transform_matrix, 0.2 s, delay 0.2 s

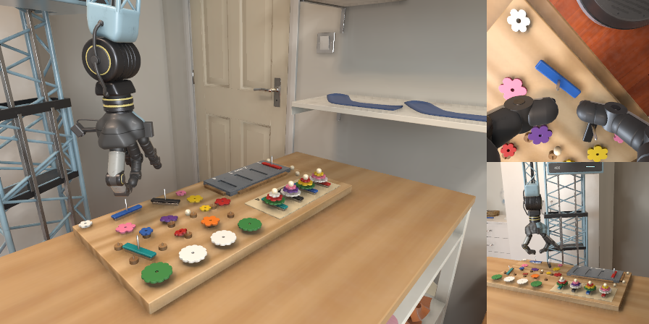R 450 -194 82, 0 1 -100, -29 96 1, 18, tips 0 -22 158, 30 125 157, 0 19 160, -30 125 157. Camera 895 -757 373, -28 90 -32, 95 30 -1
matrix: -0.958 -0.287 0.000 0.450 -0.287 0.958 0.008 -0.194 -0.002 0.008 -1.000 0.082; gripper: 0.018; thumb: 0.000 -0.022 0.158; index: 0.030 0.125 0.157; middle: 0.000 0.019 0.160; ring: -0.030 0.125 0.157

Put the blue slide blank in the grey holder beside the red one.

matrix: -0.946 -0.325 0.003 0.442 -0.325 0.946 0.000 -0.206 -0.002 -0.001 -1.000 0.075; index: 0.030 0.124 0.157; middle: 0.000 0.020 0.160; ring: -0.030 0.124 0.157
